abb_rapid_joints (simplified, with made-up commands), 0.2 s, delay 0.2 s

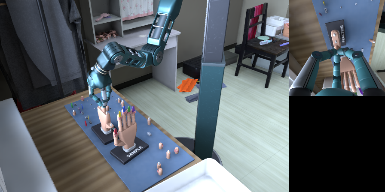R joints -66 31 88 -34 -95 -131, 337 419 182, 0 0 -100, -99 -10 0, 3, tips 0 -8 152, 9 5 151, -10 6 152. Torso joints 752. Base. Camera -41 1267 783, 19 -82 -53, -98 -20 -4
MoveAbsJ [-65.5,31.3,88.5,-33.8,-95.4,-131.0], v10, fine, tool0;
g_MoveTo 3.4;
Set_thumb [0.0,-8.2,152.2];
Set_index [9.1,5.3,151.4];
Set_middle [-9.8,5.6,151.9];
Set_torso [752.4];
Set_base [0.0,0.0,0.0];

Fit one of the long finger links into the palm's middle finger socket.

MoveAbsJ [-65.4,32.6,91.0,-34.1,-98.8,-133.6], v150, fine, tool0;
g_MoveTo 10.6;
Set_thumb [0.0,-12.5,152.3];
Set_index [12.5,7.1,151.5];
Set_middle [-13.1,7.4,152.1];
